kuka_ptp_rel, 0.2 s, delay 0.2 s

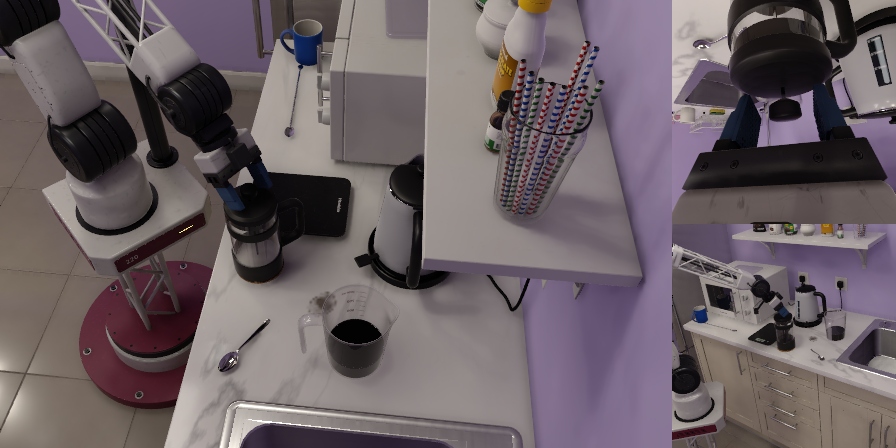R joints -11 -22 17 127 0 24 0, 562 104 221, 54 10 -83, -19 98 0, 60. Camera 1270 -273 1081, -49 40 -77, 63 78 0

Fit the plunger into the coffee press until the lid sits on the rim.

PTP_REL {A1 0.05, A2 -2.26, A3 -1.76, A4 -0.14, A5 0.07, A6 4.16, A7 -0.11}
